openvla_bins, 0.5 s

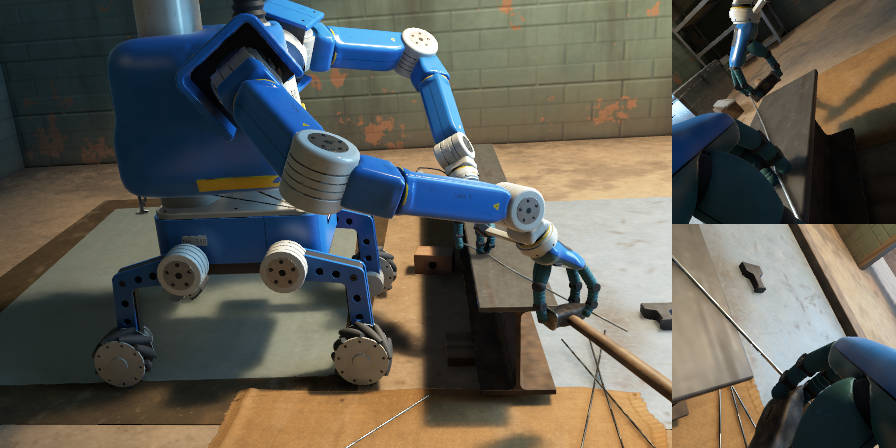R 377 145 1219, 6 97 22, 91 -14 38, 58, tips 15 11 125, 25 79 125, -1 89 126. L 289 45 1537, 2 99 12, -34 -10 93, 60, tips 24 -9 125, 21 -84 125, 2 -83 124. Base. Camera 784, -8 -94 -33

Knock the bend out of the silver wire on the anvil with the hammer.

155 124 136 126 106 119 115 128 128 128 128 128 128 128 128 128 128 129 128 128 128 128 153 146 111 134 128 138 127 123 139 126 128 128 128
